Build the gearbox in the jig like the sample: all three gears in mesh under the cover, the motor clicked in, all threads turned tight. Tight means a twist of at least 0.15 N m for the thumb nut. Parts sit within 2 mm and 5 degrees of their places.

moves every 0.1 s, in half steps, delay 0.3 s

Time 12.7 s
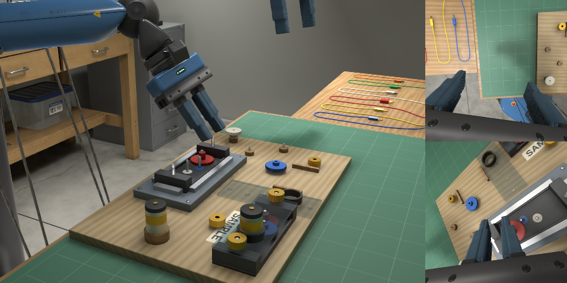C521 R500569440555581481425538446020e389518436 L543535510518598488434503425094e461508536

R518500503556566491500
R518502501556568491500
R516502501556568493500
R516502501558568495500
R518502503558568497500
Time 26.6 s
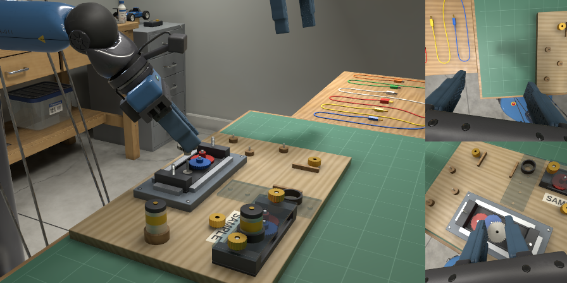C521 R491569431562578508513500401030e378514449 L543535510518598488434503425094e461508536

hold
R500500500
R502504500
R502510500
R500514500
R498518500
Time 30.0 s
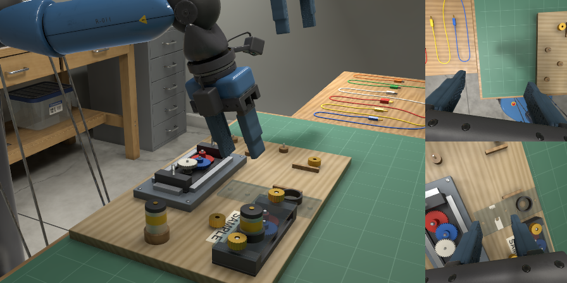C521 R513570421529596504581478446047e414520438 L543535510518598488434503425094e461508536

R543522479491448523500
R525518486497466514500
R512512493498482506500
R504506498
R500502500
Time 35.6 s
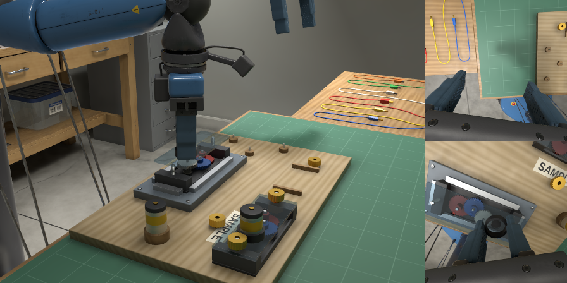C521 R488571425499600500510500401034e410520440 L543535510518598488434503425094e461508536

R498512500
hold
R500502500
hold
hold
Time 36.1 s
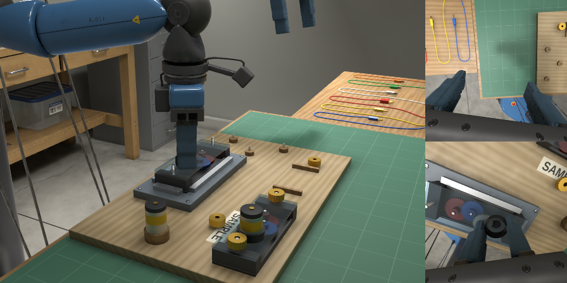C521 R488575425499600500510500401034e410520440 L543535510518598488434503425094e461508536

R500500500500500500510
R500500500500500500508
hold
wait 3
R500490500
R500474500
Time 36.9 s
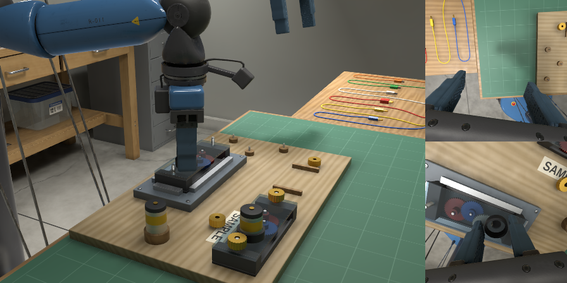C521 R488576425500600500510500401042e410520440 L543535510518598488434503425094e461508536

R508464504500482500500
R523464509500452500500
R533472512500430500500
R539482516500418500500
R543490515500414500500
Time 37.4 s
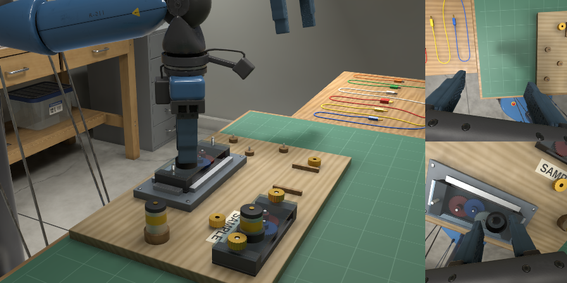C521 R489571425500600500516500401042e411520439 L543535510518598488434503425094e461508536

R543494517500412500500
R541496516502410500497
R541498516502410500500
R541502516500412500500
R541504518500412498500
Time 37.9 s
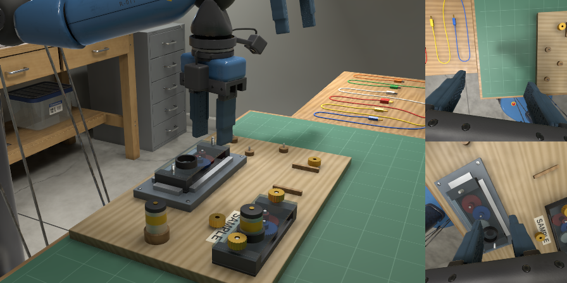C521 R500566429500600500580500440042e421519438 L543535510518598488434503425094e461508536

R541504518500410498500
R541504516500410500500
R541504516500412500500
R541506516500410500497
R541508516500410500500
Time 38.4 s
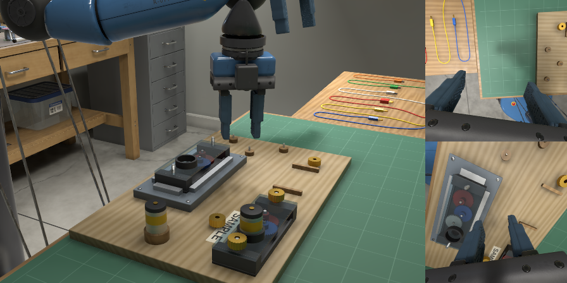C521 R511567434500600500598500521039e432517439 L543535510518598488434503425094e461508536

R541508516500412500500
R541508518500412500500
R543510517500410500500
R543512515502410500500
R541512516502410500500
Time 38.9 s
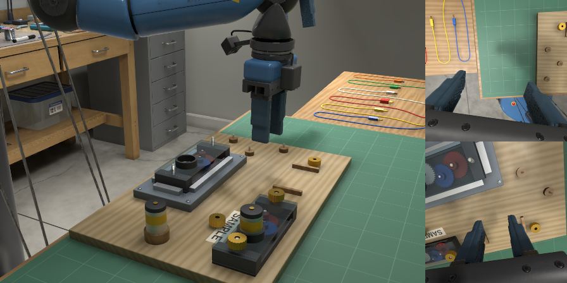C521 R523569438500600500549501587038e443513439 L543535510518598488434503425094e461508536

R541512516500412498500
R541514516500412498500
R539516516500414498500
R537516516500420500500
R531516512500434500500
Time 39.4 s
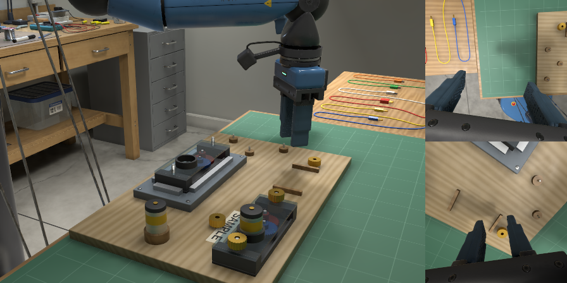C521 R535573443500600500466500594036e455507441 L543535510518598488434503425094e461508536

R523514509500454498500
R512510505500472498500
R504506502500486500500
R500504500
hold
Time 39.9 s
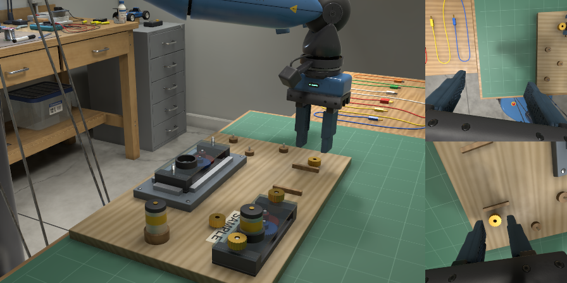C521 R544578446500600500415500553036e466499443 L543535510518598488434503425094e461508536

hold
R500510500
R500520498
R500522498
R500518500
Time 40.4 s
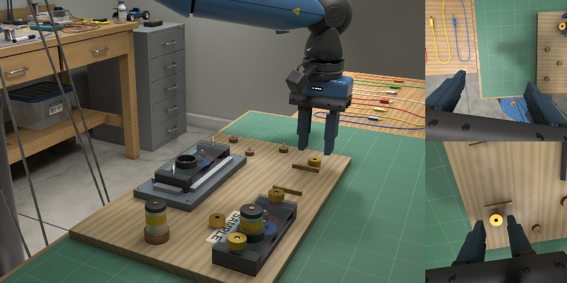C521 R544579446500600500412500547036e468498443 L543535510518598488434503425094e461508536

R498510500
hold
hold
R500500500500500500476
hold
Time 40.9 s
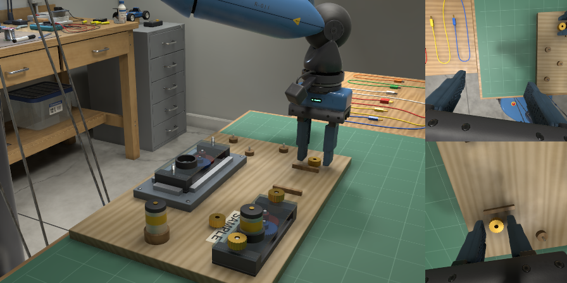C521 R544584446500600500412500547036e470496443 L543535510518598488434503425094e461508536

hold
hold
hold
hold
hold
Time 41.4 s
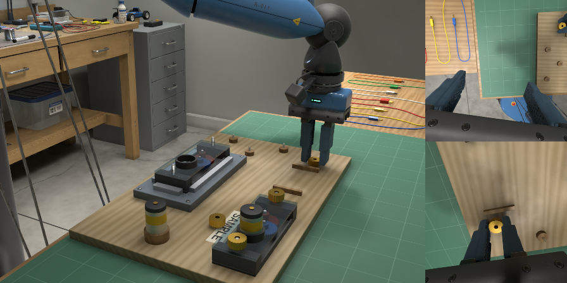C521 R544584446500600500412500547022e470496443 L543535510518598488434503425094e461508536

hold
R498482500
R496464500500494500500
R478454501500472500500
R458450502500450500500
R440456502500430500500
R432462500500418500500
R430468502500414500500
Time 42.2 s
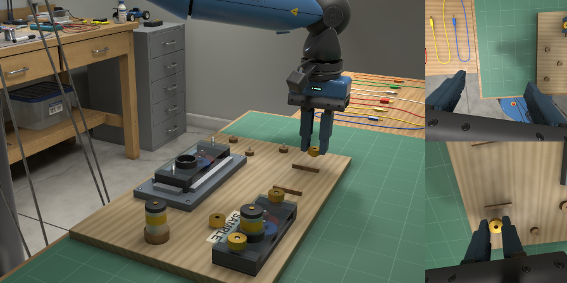C521 R543577446500600500408500539021e465501443 L543535510518598488434503425094e461508536

R430472502500414502500
R430478502498414502500
R430480502500414500500
R430482502500414502500
R430484500500414502500
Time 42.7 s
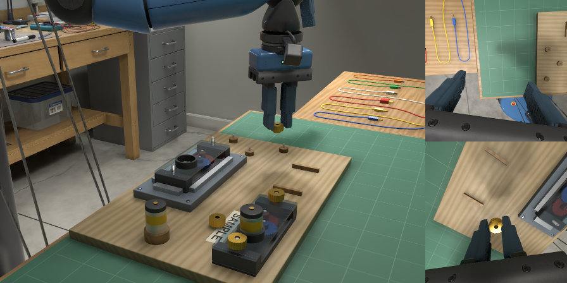C521 R525567447501600500406501466021e445512442 L543535510518598488434503425094e461508536

R434490502500420500500
R442494501500428500500
R458498500498446500500
R474504502500464502500
R486506501500480502500
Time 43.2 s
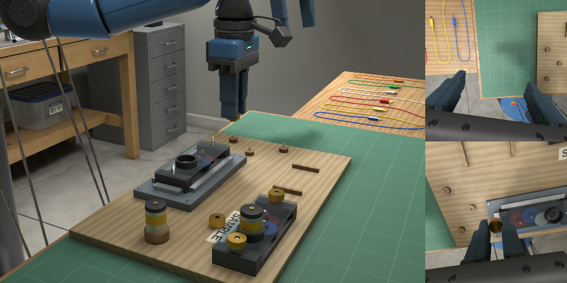C521 R506562447501600500459500409021e427518441 L543535510518598488434503425094e461508536

R494506500
R498504500500498500500
hold
hold
R498512500
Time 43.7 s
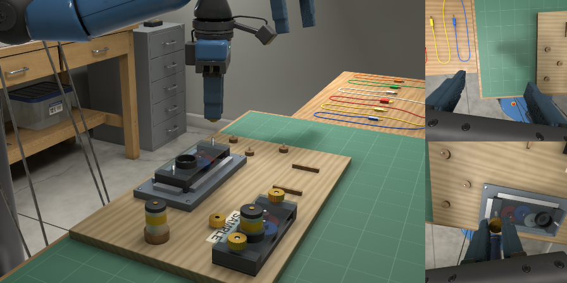C521 R499563447500600500489500401021e421519441 L543535510518598488434503425094e461508536

R498526500
R500528500
R500526500
R500522500
R500516500
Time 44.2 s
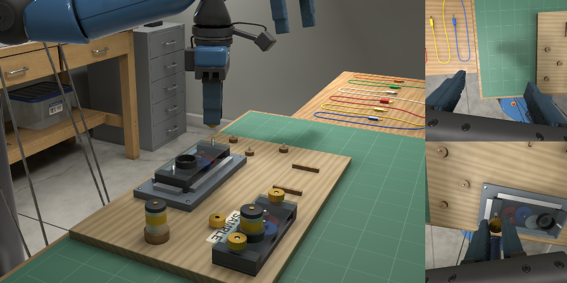C521 R499566447500600500490500401021e420519441 L543535510518598488434503425094e461508536

hold
hold
R500500500
hold
hold
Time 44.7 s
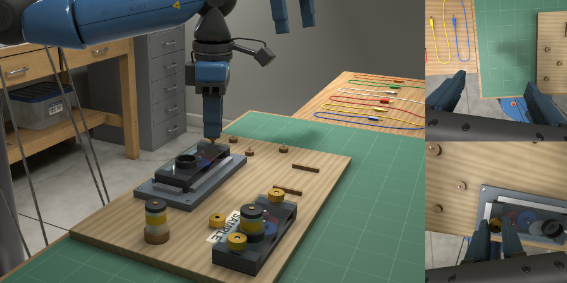C521 R499572447500600500490500401021e419519441 L543535510518598488434503425094e461508536

R500502500
R500506500
R500506500
R500504500500504500500
R500502500500528500500
R500502500500558500500
R500502500500586500500
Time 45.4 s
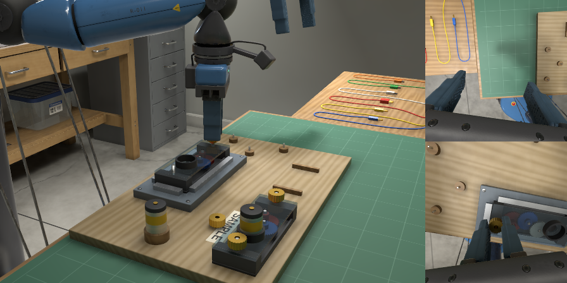C521 R499573447500600500489500401021e419519441 L543535510518598488434503425094e461508536

R500502500500604500500
R500502500500612500500
R500502500500614500500
R500500500500614500500
R500500500500614500500
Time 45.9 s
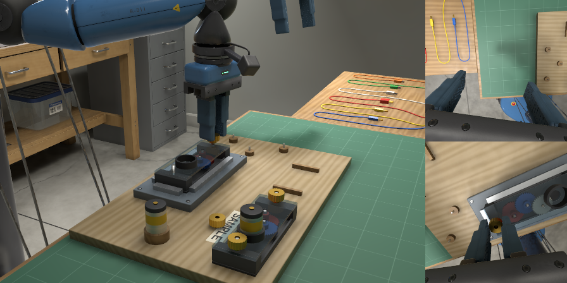C521 R499573447500600500427500431021e419519441 L543535510518598488434503425094e461508536

R500500500500614500500
R500500500500614500500
R500500500500612500500
R500500500500612500500
R500500500500614500500
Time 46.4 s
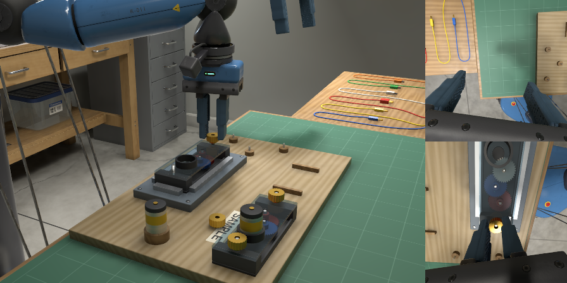C521 R499573447500600500405500532021e419519441 L543535510518598488434503425094e461508536

R500500500500614500500
R500500500500612500500
R500500500500612500500
R500500500500614500500
R500500500500612500500
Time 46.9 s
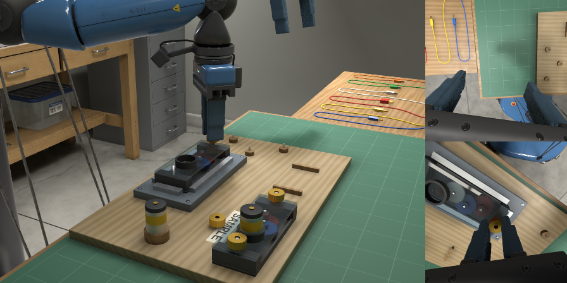C521 R499573447500600500483500599021e419519441 L543535510518598488434503425094e461508536

R500500500500612500500
R500500500500614500500
R500500500500612500500
R500500500500612500500
R500500500500612498500
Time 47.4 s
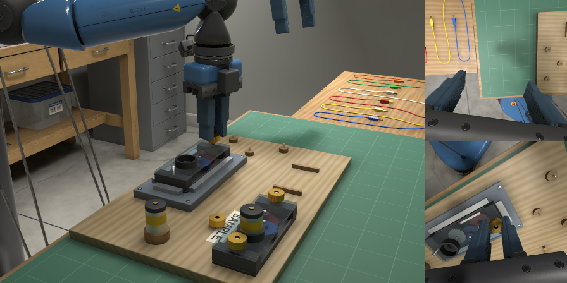C521 R499573447500600500579500562021e419519441 L543535510518598488434503425094e461508536

R500500500500614498500
R500500500500614500500
R500500500500610500500
R500500500500598500500
R500500500500580500510
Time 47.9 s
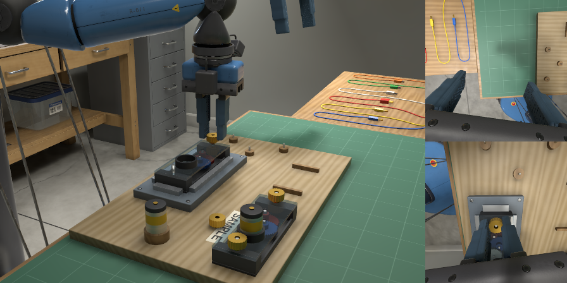C521 R499573447500600500595500470021e419519441 L543535510518598488434503425094e461508536

R500500500500550500508
R500500500500522500500
hold
hold
hold
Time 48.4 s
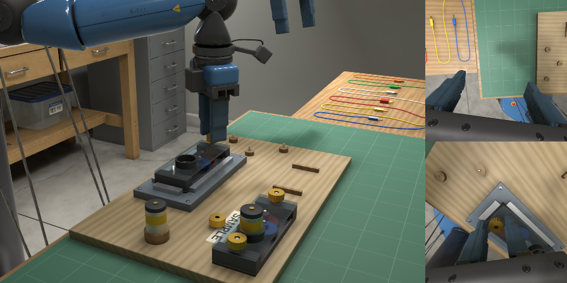C521 R499573447500600500543500410031e419519441 L543535510518598488434503425094e461508536

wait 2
R500500500500472500500
R500500500500442500500
R500500500500418500500
R498500500500402500500
R498498500500394500500
